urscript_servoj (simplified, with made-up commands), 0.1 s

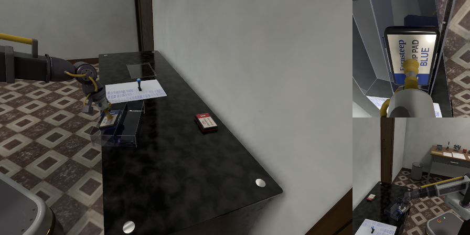R joints -62 70 54 54 -10 -57 117, 353 514 40, 24 13 -96, -74 -62 -27, 0. Torso joints 405. Camera 825 97 471, -33 74 -58, 90 43 3
servoj([-1.0854, 1.2256, 0.054, 0.054, -0.1743, -1.0006, 2.0403])
rq_move(255)
set_torso([0.405])

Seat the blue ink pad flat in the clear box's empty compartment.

servoj([-1.0686, 1.2227, 0.061, 0.061, -0.1125, -1.0585, 1.9934])
